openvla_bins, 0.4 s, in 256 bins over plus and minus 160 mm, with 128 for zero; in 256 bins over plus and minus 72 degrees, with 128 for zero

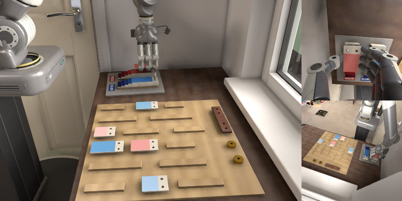R -16 -165 1232, 2 87 49, 11 48 -87, 47, tips 0 -36 175, 30 34 178, 0 34 178, -30 34 178. Camera 548, -2 -87 -50

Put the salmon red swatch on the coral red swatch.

128 129 128 128 128 128 53 128 128 128 128 128 128 128 128 128 128 128 128
